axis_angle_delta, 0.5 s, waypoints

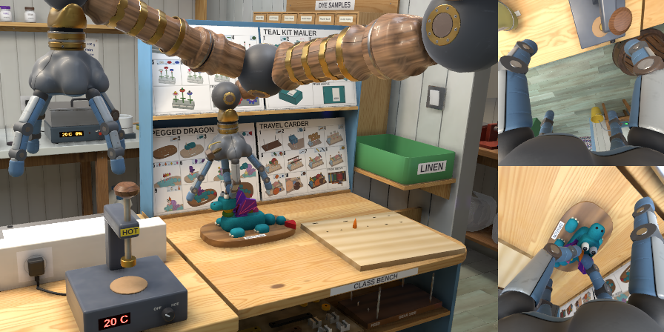R 771 -195 1010, -4 -8 -100, 78 -63 2, 6, tips 0 -12 178, 124 0 174, -1 13 178, -116 0 177. L 676 449 1257, 0 0 -100, 0 -100 0, 195, tips 0 110 179, 110 0 179, 0 -110 179, -110 0 179. Base. Camera -66 1056 1490, 51 -82 -26, -84 -54 4

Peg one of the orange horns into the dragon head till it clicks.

right position: 0.0 0.0 -0.1; rotation: -0.49 0.87 -0.05 0.1; gripper: 1.4; thumb: 0.0 -0.4 0.0; index: 0.2 0.0 -0.1; middle: 0.0 0.4 0.0; ring: -0.7 0.0 -0.3
left position: 0.0 0.0 0.0
base: 0.0 0.0 0.0
